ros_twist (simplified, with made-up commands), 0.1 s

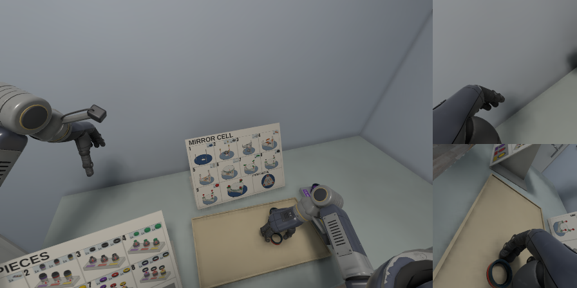R 376 -310 24, 0 0 -100, 22 98 0, 50, tips 15 15 125, 23 79 126, 6 79 126, -10 41 66, -22 39 59. L 568 210 364, 0 0 -100, -100 0 0, 96, tips 15 12 123, 21 -106 124, 4 -106 125, -13 -107 122, -28 -104 102. Base. Camera 117 -21 717, 75 -19 -63, -24 -97 0

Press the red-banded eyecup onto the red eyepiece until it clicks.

right_twist: {linear: {x: 0.000, y: 0.000, z: 0.000}, angular: {x: 0.00, y: 0.00, z: 0.00}}
right_gripper: {position: 0.040}
right_thumb: {thumb_x: 0.000, thumb_y: 0.000, thumb_z: 0.000}
right_index: {index_x: 0.000, index_y: 0.000, index_z: 0.000}
right_middle: {middle_x: 0.000, middle_y: -0.010, middle_z: 0.000}
right_ring: {ring_x: 0.000, ring_y: 0.000, ring_z: 0.000}
right_little: {little_x: 0.000, little_y: 0.000, little_z: 0.000}
left_twist: {linear: {x: 0.000, y: 0.000, z: 0.000}, angular: {x: 0.00, y: 0.00, z: 0.00}}
left_gripper: {position: 0.096}
left_thumb: {thumb_x: 0.000, thumb_y: 0.000, thumb_z: 0.000}
left_index: {index_x: 0.000, index_y: 0.000, index_z: 0.000}
left_middle: {middle_x: 0.000, middle_y: 0.000, middle_z: 0.000}
left_ring: {ring_x: 0.000, ring_y: 0.000, ring_z: 0.000}
left_little: {little_x: 0.000, little_y: 0.000, little_z: 0.000}
cmd_vel: {linear: {x: 0.000, y: 0.000}, angular: {z: 0.00}}
